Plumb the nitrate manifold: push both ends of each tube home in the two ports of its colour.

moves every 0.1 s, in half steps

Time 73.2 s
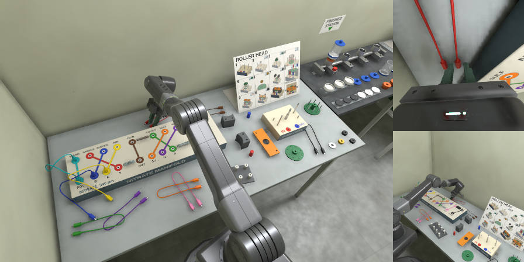C552 R455750443468589469569500428024e502657381

R501510498
hold
R501498498500500500476
hold
hold
hold
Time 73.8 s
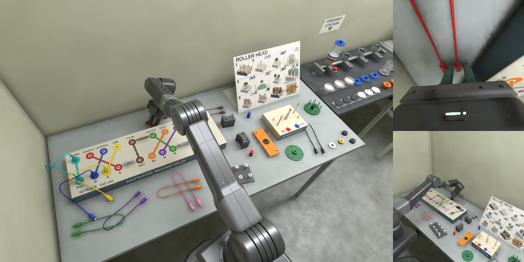C552 R455751443468589469569500428018e502658382

hold
hold
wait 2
R475496492500506500500
R448494485500510500500
R433494479500512500500
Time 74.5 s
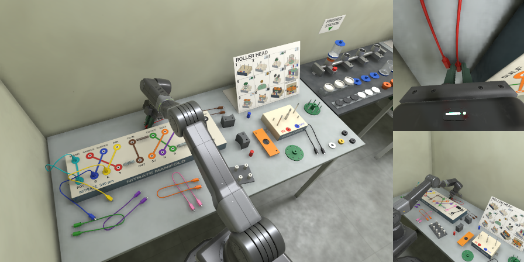C552 R447751442466589470566500425014e499658380

R431496479500514500500
R431498479500516500500
R433500479501516503500
R443500481501512503500
R458502487500508500520
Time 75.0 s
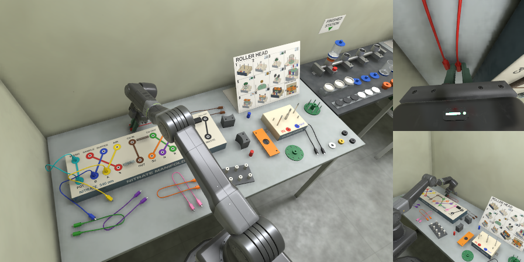C552 R430751437462589475556500417014e491659375

R477502493500504500500
hold
hold
hold
hold
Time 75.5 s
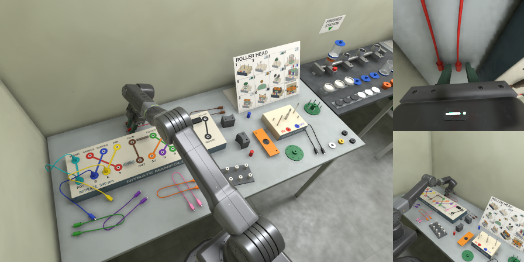C552 R428751437462589475555500416034e489660375

R503494499
R504482500498500506500
R506468502494500510490
R509466504486500518500
R513472505481500525500
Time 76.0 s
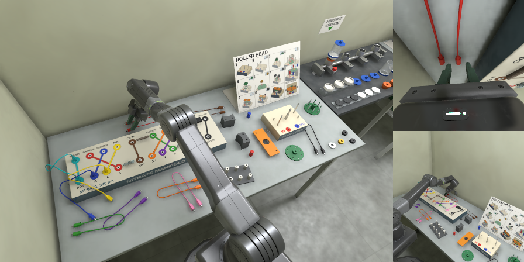C552 R429746437455585471555500416034e493659376

R516478509482500527500
R518478509482500527500
R517482507485500522500
R513488505490500515500
hold
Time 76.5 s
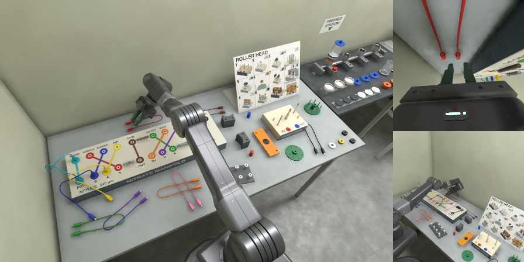C552 R433741440439568460554500416024e501663383

R503498499499500504500
hold
R501498498
hold
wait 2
R487510488500502500500
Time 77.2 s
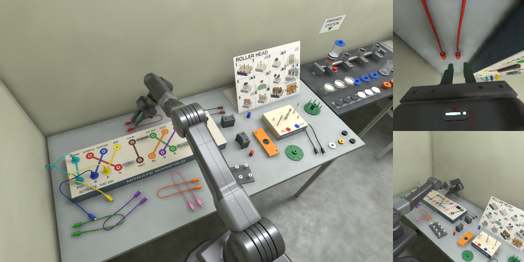C552 R433741440437567460554500416024e501663383

R475522481500504500500
R474532479500506500500
R482532486
R490528492500502500500
R497520497
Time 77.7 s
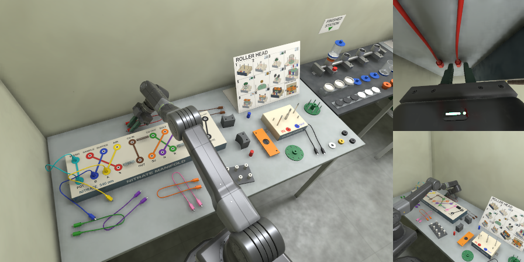C552 R428750436436567462551500414024e498666382

R501510498
hold
hold
R501498498500500500476
hold
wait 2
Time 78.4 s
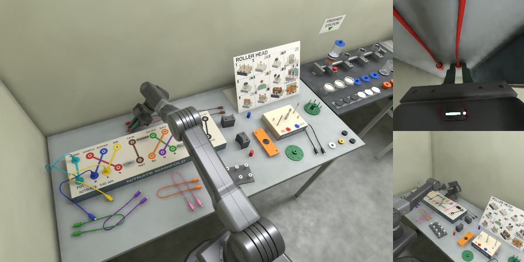C552 R428751436436567462551500414014e498667382

hold
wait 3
R501468496504496501500
R502436494509492504500
R503418493516484509500
R502418490520478510500
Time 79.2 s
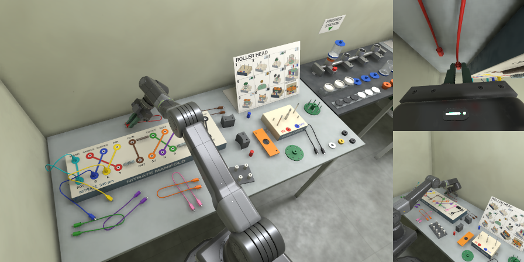C552 R428742436436567462555505417014e499658380

R501420492522474511500
R501424492522474511500
R503426493523474513500
R504426491523474513500
R504426491523474512500
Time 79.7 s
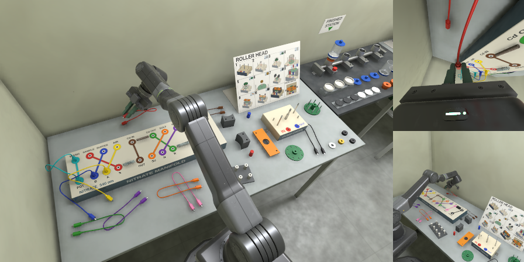C552 R428719434438568462572531438014e501645376

R502428490523474512500
R502428490523474513500
R502428490521474513500
R502426490522474511500
R502426490523474512500
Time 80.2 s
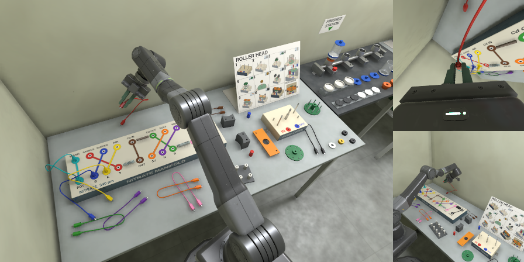C552 R429699432440570461580550466014e502635371

R502426490523474513500
R504428491523474513500
R502426490523474512500
R503426488523474512500
R504428484523474513500
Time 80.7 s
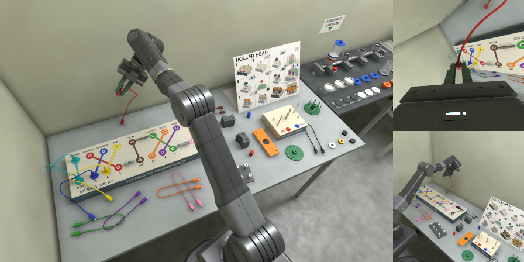C552 R429679430441572463578563499014e504627367

R506430479521474513500
R510432470522474511500
R513440462523474512500
R518450451523474512500
R519458443523474512500
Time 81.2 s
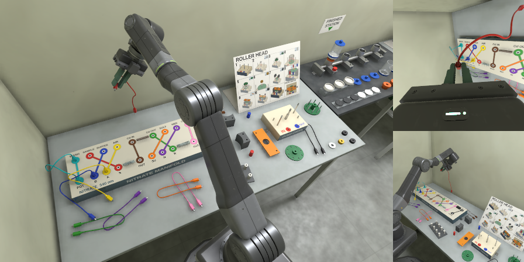C552 R432663421442573464566568531014e508614358

R521468437523474513500
R523480434523474513500
R524490430522474511500
R524496430522474511500
R524498430523474512500
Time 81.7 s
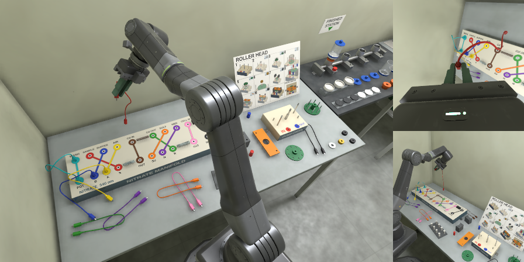C552 R437658403442574465547565560014e515598341

R524498430523474512500
R524498430523474512500
R524498430523472512500
R524498430523472512500
R524498430522474511500
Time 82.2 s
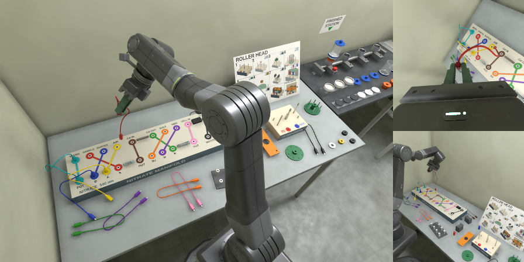C552 R443658384442575468522552582014e524588325

R524498430522474511500
R524498430523474513500
R525498433523474513500
R526498431522474511500
R524498430522474511500
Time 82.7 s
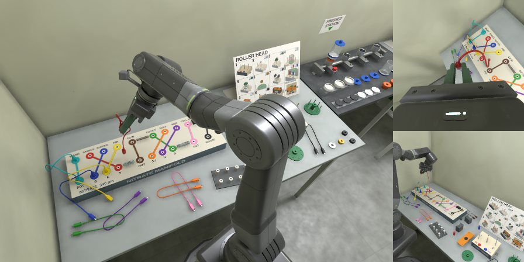C552 R449658367441575469498536593014e534582310

R524498430523474513500
R524498430523474513500
R524498430523474512500
R523498432522474511500
R523498434522476511500
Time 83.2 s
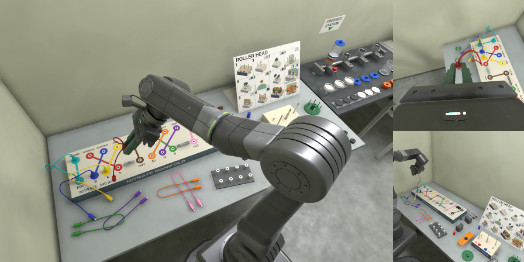C552 R455658346440575471469511594014e546578296

R522500440518480509500
R518500449512486507500
R511500472505492504500
hold
hold
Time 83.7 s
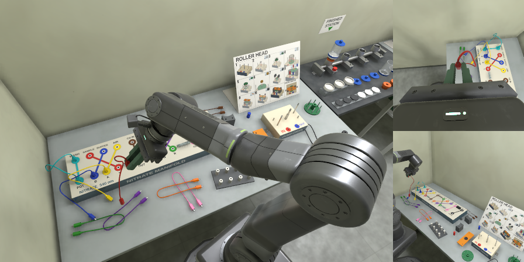C552 R459658335439574472458500591014e554578289

hold
hold
hold
hold
hold
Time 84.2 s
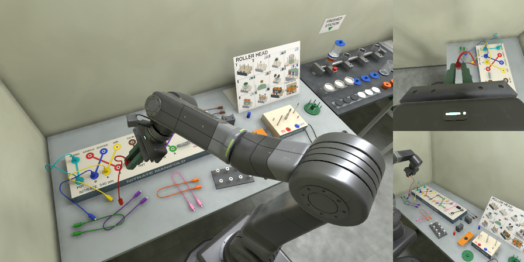C552 R459658336439574472458500591014e554578289

R499500502
hold
hold
hold
hold
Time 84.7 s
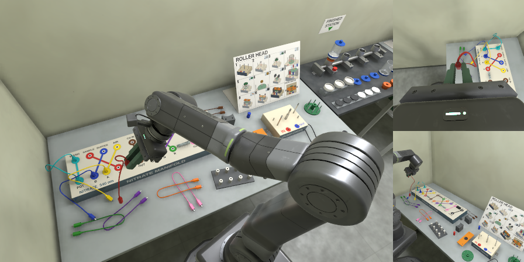C552 R459658336439574472458500591014e553578289

hold
hold
hold
hold
hold
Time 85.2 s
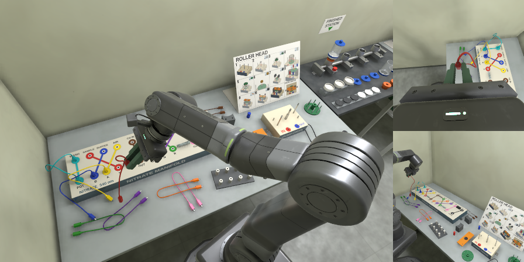C552 R459658336439574472458500591014e553578289

hold
hold
hold
hold
hold
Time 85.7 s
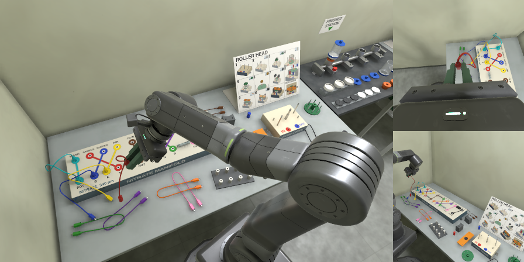C552 R459658336439574472458500591014e553578289

hold
hold
hold
R493522512
R484548524
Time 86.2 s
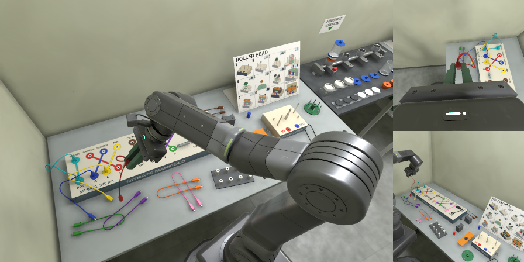C552 R458660337439574472458500591014e552578291

R479576526498500499500
R481594520498498499500
R482602519
R483602521
R482598529502502501500
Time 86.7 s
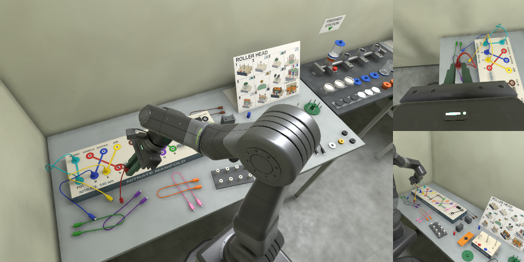C552 R452685343440574470457502590014e534581306

R477594540
R475586552503502499500
R471580562
R469574567
R469572567
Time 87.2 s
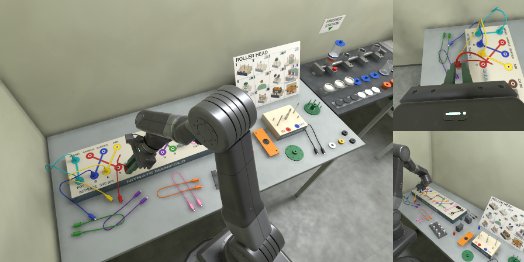C552 R445709358440574471458501591014e515591327

R471576562
R469580554
R460576546
R450566538
R449540529
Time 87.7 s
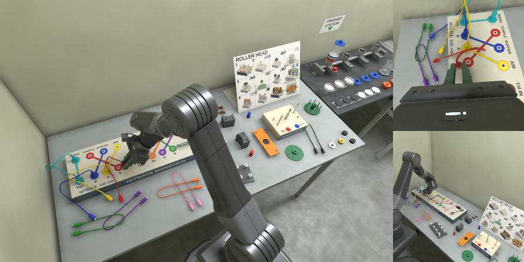C552 R434730373440574471458501591014e500608345

R454516522
R474500511
R493498501
hold
hold
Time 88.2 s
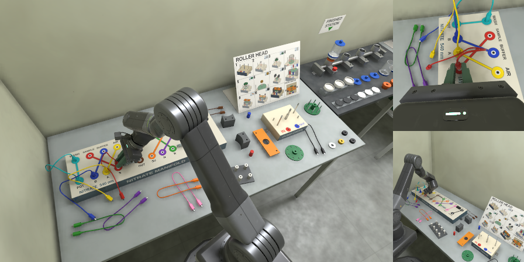C552 R428732376440574472458500591014e496612346

hold
hold
hold
hold
hold
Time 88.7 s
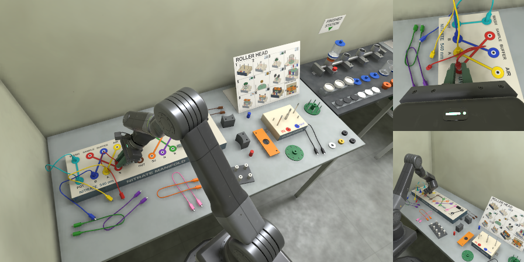C552 R428732376439574472458501591014e496612346

hold
hold
hold
hold
hold
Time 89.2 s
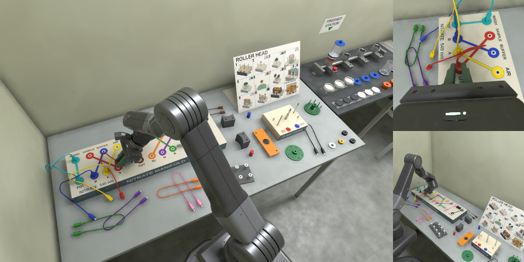C552 R428732376439574472458501591014e496612346

hold
hold
R499504502
R499512502
R499518502
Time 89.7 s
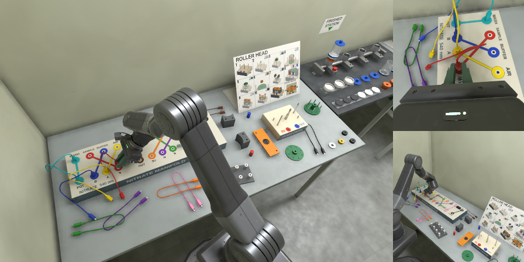C552 R428733376440574472458501591014e496613347

R500520500
R501524498
R501532498
R501538498
R501540498
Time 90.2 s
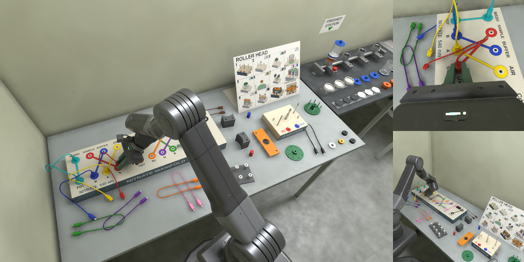C552 R428736377438573471458500591014e495616350

R500536500
R500534500
R501516498
R501498498
R501494498
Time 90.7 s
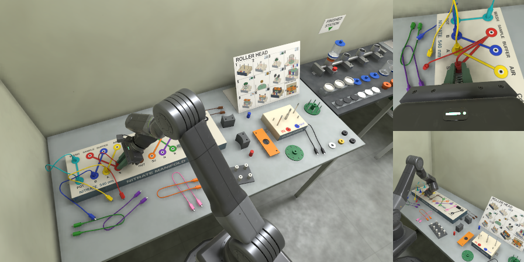C552 R428736376438573471458500591014e495616349

hold
hold
hold
hold
hold
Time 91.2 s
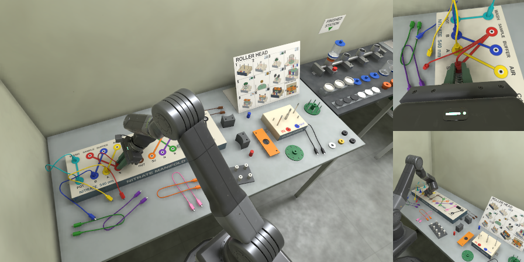C552 R428736376440575472458501591014e495615348

R502494501
hold
hold
hold
hold
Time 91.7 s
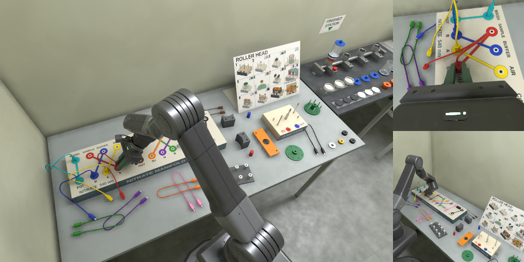C552 R428736376440575472458501591014e495615348

hold
hold
hold
hold
hold
